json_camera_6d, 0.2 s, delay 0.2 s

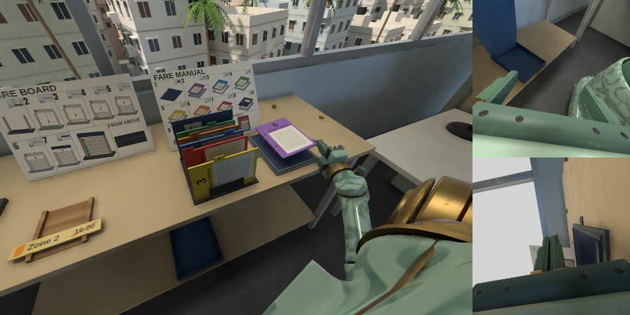R 311 -51 674, -13 -71 70, 6 70 72, 1. L -355 514 456, 55 -12 83, 78 42 -46, 110. Base. Head -37 43. Camera 1302, 0 -73 -69
{"right": {"position": [0.311, -0.051, 0.674], "rotation": [0.990, -0.130, 0.047, 0.058, 0.696, 0.715], "gripper": 0.001}, "left": {"position": [-0.355, 0.514, 0.456], "rotation": [0.289, -0.901, -0.322, 0.784, 0.416, -0.461], "gripper": 0.110}, "base": [0.000, 0.000, 0.000], "head": [-0.651, 0.758]}

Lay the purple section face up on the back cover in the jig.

{"right": {"position": [0.311, -0.047, 0.678], "rotation": [0.991, -0.118, 0.058, 0.041, 0.697, 0.716], "gripper": 0.000}, "left": {"position": [-0.355, 0.514, 0.456], "rotation": [0.289, -0.901, -0.322, 0.784, 0.416, -0.461], "gripper": 0.110}, "base": [0.000, 0.000, 0.000], "head": [-0.651, 0.758]}
